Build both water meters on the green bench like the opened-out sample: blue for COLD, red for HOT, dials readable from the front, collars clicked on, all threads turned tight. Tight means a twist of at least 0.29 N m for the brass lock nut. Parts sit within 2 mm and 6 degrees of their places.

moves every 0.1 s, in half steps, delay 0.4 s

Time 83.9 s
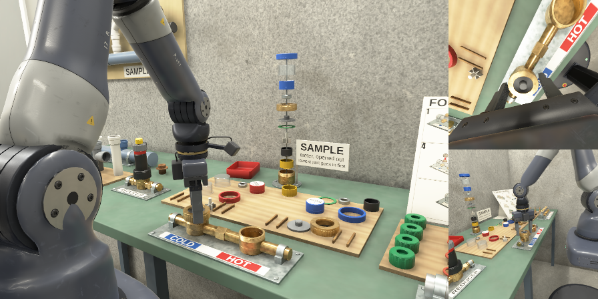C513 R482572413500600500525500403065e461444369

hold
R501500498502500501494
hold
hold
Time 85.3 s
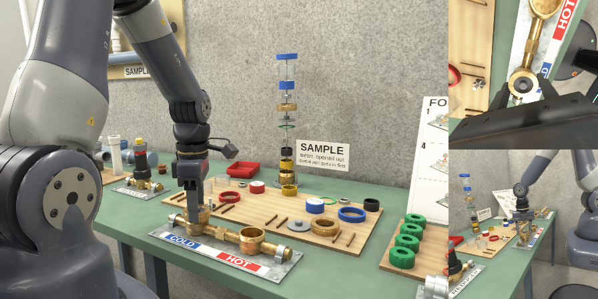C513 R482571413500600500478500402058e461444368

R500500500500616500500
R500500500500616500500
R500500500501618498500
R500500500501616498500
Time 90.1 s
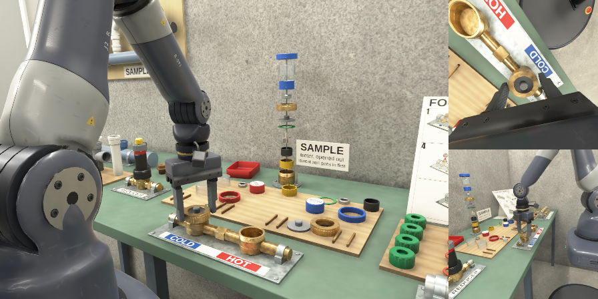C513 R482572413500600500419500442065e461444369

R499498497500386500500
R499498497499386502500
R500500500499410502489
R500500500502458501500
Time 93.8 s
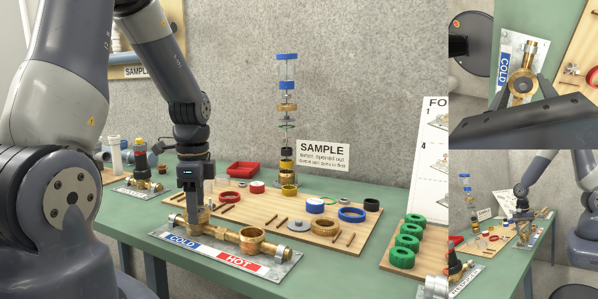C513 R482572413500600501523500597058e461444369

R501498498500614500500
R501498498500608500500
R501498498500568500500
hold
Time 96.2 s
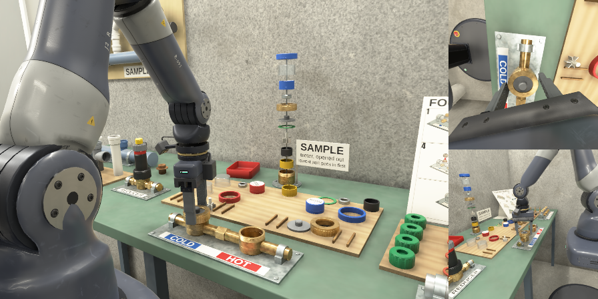C513 R482572413500600500515500599065e461444369

R501500498499384502500
R501498498502386501500
R499498497502386501500
R501500498500386500500
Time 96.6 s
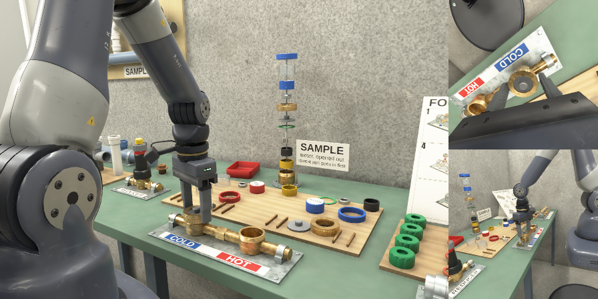C513 R482572413501600500434500575065e461444369

R500500500500384500500
R500500500500384500500
R501498498500384500500
R501498498500386500500
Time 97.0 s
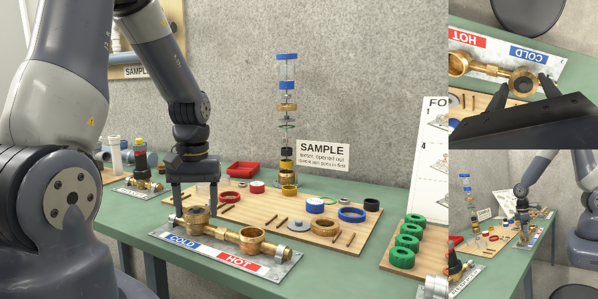C513 R482572413500600500400500498065e461444369

R501500498500386500500
R498500499500382500500
R498500499499386502500
R501498498499384502500
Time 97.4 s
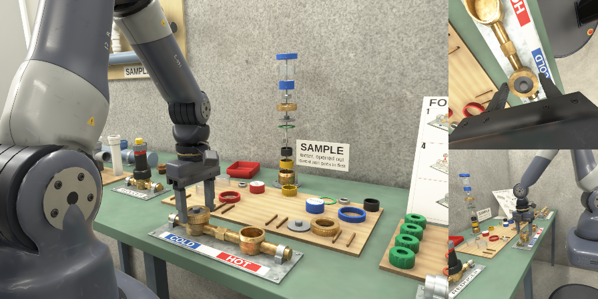C513 R482572413500600500437500423065e461444369

R501498498502384501500
R501498498502390501487
R501500498500432500500
R500500500500478500500
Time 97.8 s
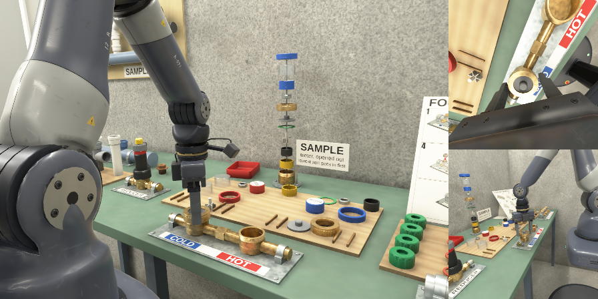C513 R482572413500600500518500402065e461444369

hold
hold
hold
R501500498500548500490
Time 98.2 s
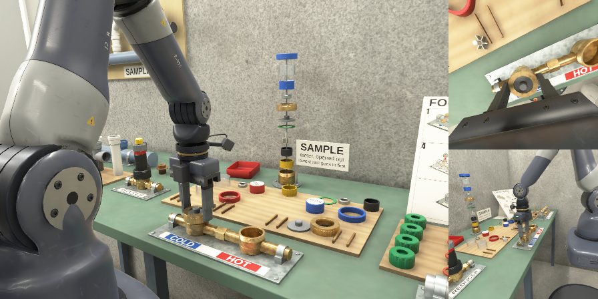C513 R482572413500600500573500431058e461444369

R501500498500594500500
R501500498500612500500
R501500498498612499500
R501500498498614499500
R501500498498612499500
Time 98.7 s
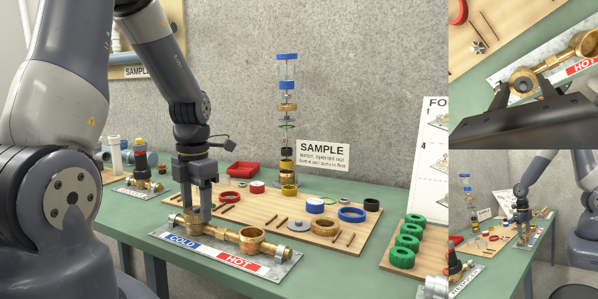C513 R482572413500600500554500416058e461444369

R501500498498612499500
R501500498498610499500
R501500498498612499500
R500500500498612499500
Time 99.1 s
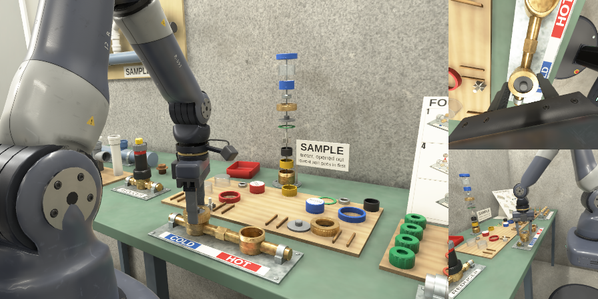C513 R482572413500600501473500404058e461444369

R500500500500612500500
R500500500500614500500
R501500498500612500500
R501500498500610500500
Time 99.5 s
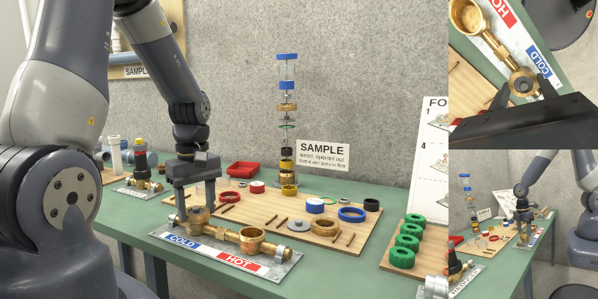C513 R482572413500600500411500455058e461444369

R501500498501612498500
R501500498501614498500
R501500498498612499500
R501500498498612499500
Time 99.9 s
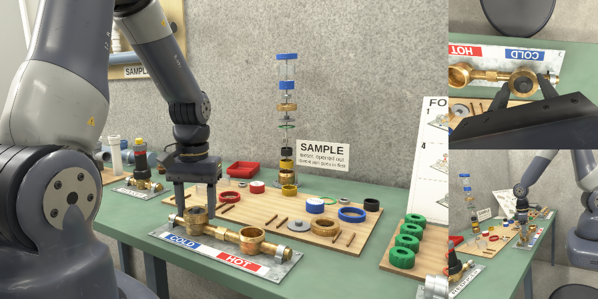C513 R482572413500600500407500537058e461444369

R501500498498612499500
R501500498498612499500
R501500498498614499500
R501500498498614499500
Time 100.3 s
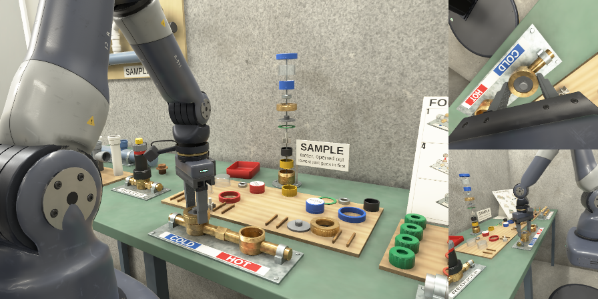C513 R482572413500600500467499594058e461444369

R501500498498610499500
R501500498498608499500
R501500498500590500500
R501500498500570500500
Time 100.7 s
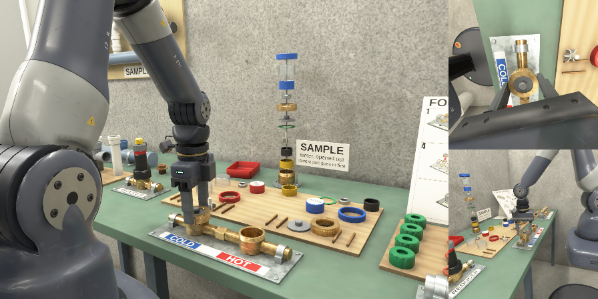C513 R482572413500600501549499587058e461444369

R501500498500564500500
R500500500500556500500
R501500498500538500500
hold
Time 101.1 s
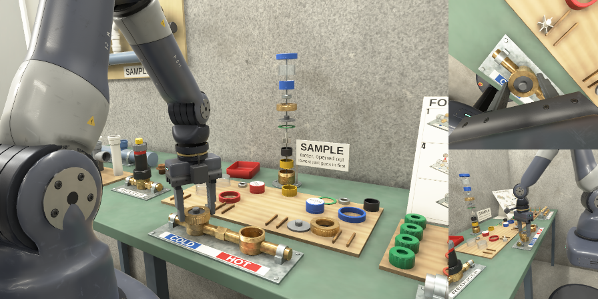C513 R482572413500600500593500536059e461444369

R501500498500506500500
hold
hold
R500500500500502500510
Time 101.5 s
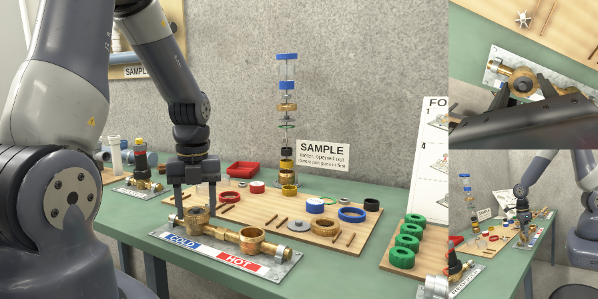C513 R482572413500600500600500505058e461444369

R500500500500502500509
hold
hold
R501496498
R501480498
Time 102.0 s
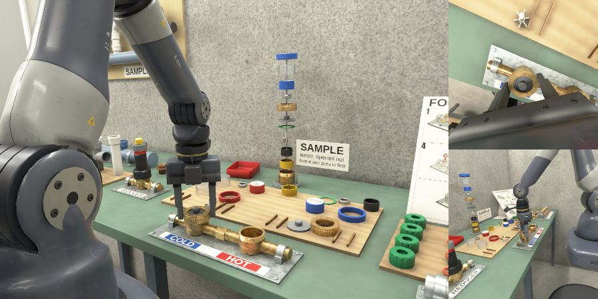C513 R482572413500600500600500504059e461444369

R503462504500496500500
R512446524500476500500
R524438553500452500468
R536458582500432500500
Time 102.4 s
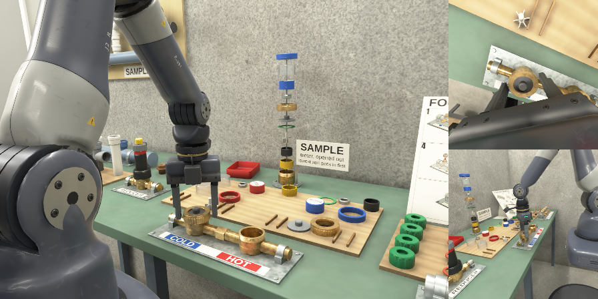C513 R482572413500600500600500503067e461444369

R544488600499420502500
R550508610499410502500
R548518609502404501500
R548520609502398501500
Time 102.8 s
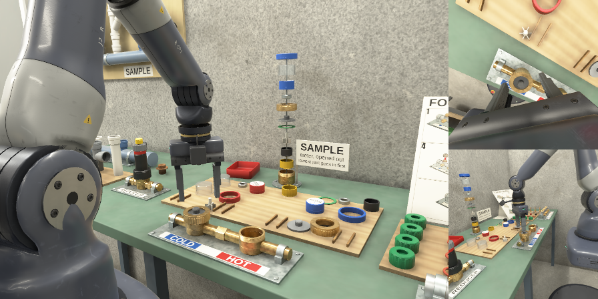C513 R485561419500600500598500522062e459442365

R549522612502392501500
R550522610502390501500
R548522607503392499500
R543526598503396499500
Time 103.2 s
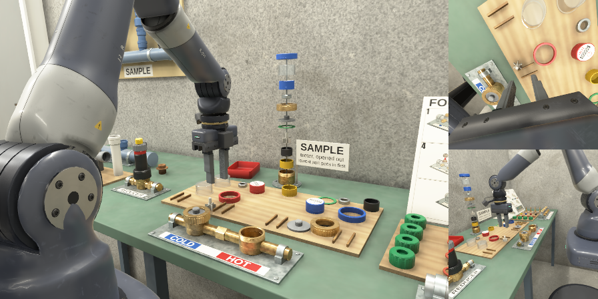C513 R495561442500600499564501577035e466451381

R536528582502400501500
R525526556502406501500
R514520530503416499500
R506514510503428499500
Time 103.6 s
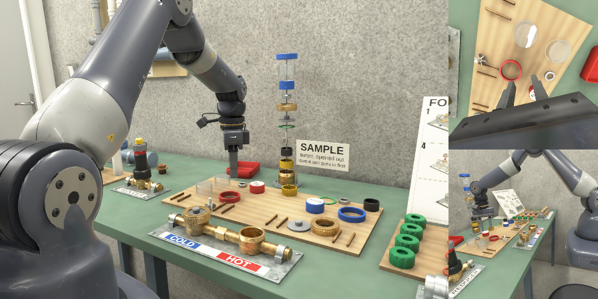C513 R506566466500600499488501599035e474468398

R504508502502440501500
R503504499500464500500
hold
hold
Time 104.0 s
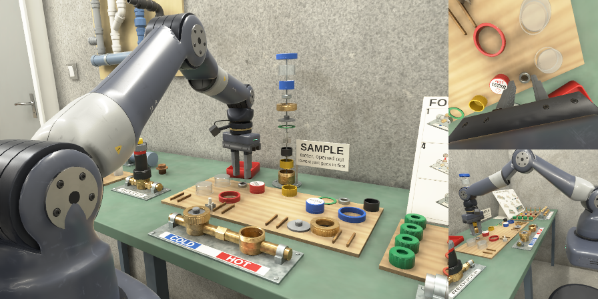C513 R511572479500600500427500568035e478483407

hold
R499498497
R499500497
R499512497
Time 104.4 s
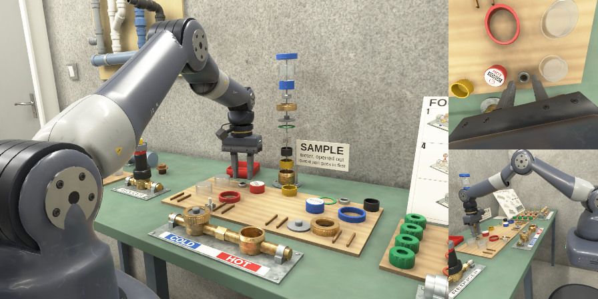C513 R512574479500600500411500545035e478484408

R499524497
R499526497
R499518497
R499508497
hold
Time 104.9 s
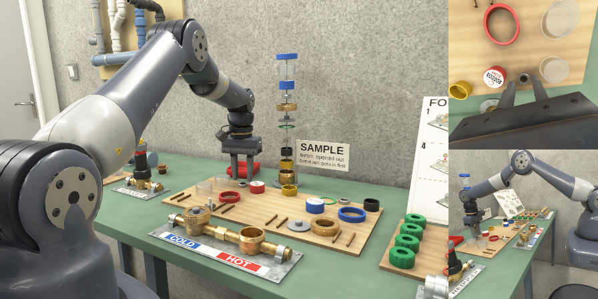C513 R512576479500600500411500545035e478484408

hold
R501498498500498500485
hold
hold
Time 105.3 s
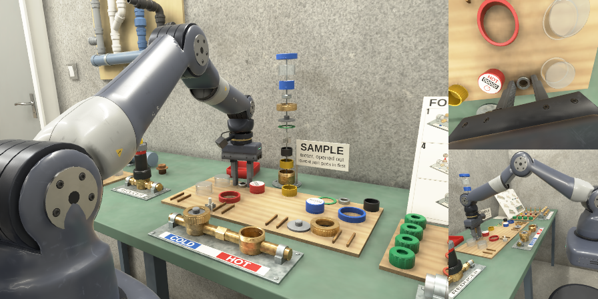C513 R511579479500600500411500545035e479486409

hold
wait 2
R499498497502502501490
hold
R501498498500500500500
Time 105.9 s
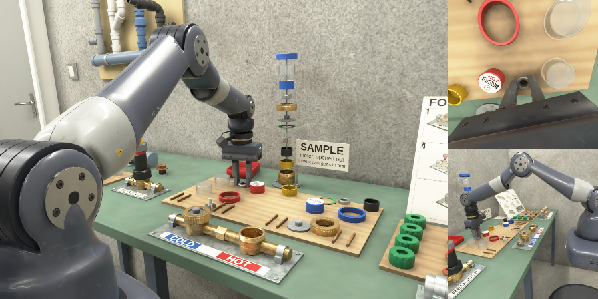C513 R511579479500600499411500545027e479486409

hold
hold
R497478496
R493460487
R479454450500502500500
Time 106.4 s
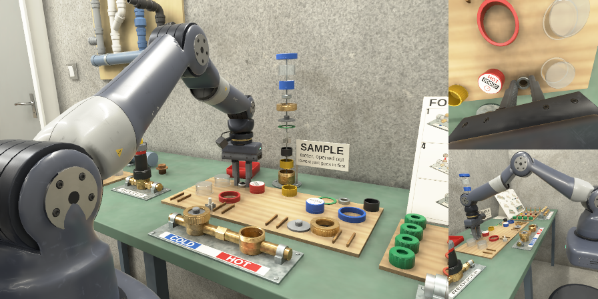C513 R511579479500600500411500545027e479486409

R463462412500504500500
R453466389500506500500
R451474383500506500500
R449478378500506500500
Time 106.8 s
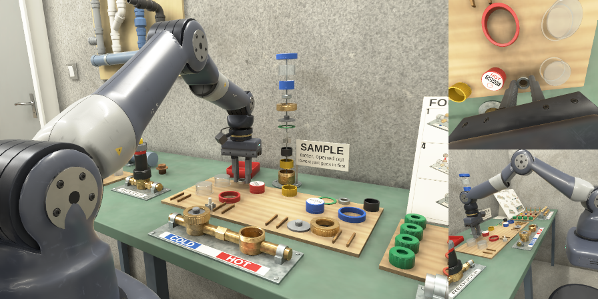C513 R511575478500600500411500545027e478483408

R448480375499508502500
R447482377497508501500
R447482377497508501500
R451484388499508502500
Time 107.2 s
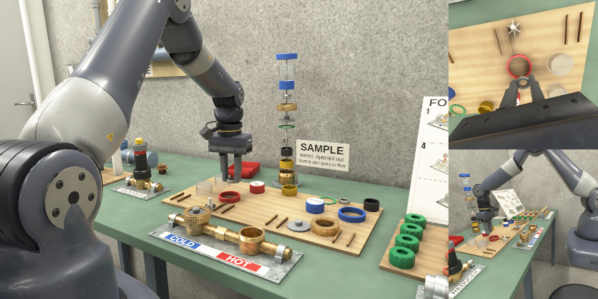C513 R502569457500600501413500548027e472462393

R455488397499508502500
R467494421498508499500
R479500450498506499500
R490504476499504502500
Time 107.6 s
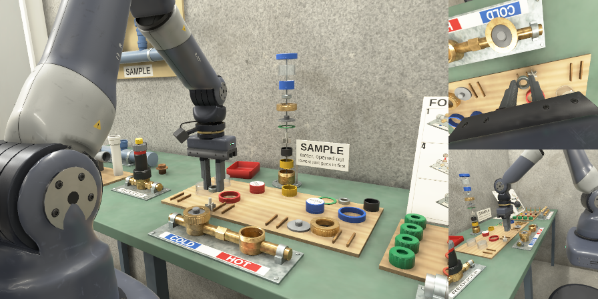C513 R490565431500600500415500553027e464448375

R497506489499504502500
hold
hold
hold
